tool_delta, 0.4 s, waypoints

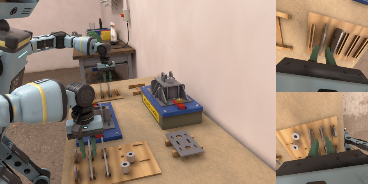R -194 442 676, 0 100 0, -97 0 -23, 23. L -229 438 1503, 1 100 0, -97 1 -23, 23. Base. Camera 536, -2 33 94, 100 7 0

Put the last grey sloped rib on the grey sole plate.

R500500500 L501501546 B500500500
